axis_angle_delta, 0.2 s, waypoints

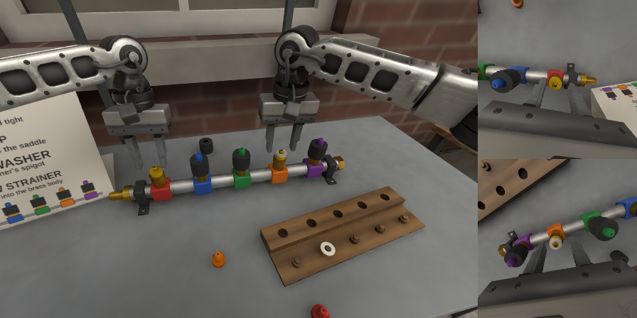R 512 -137 952, 0 0 -100, 0 100 0, 45. L 482 158 946, -19 0 -98, 0 100 0, 42. Base. Camera 125 -7 1249, 76 -6 -65, -8 -100 0

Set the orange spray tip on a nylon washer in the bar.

right position: -3.2 2.6 0.3
left position: -1.4 1.5 1.6; rotation: -0.08 -1.00 0.02 1.2
base: 0.0 0.0 0.0
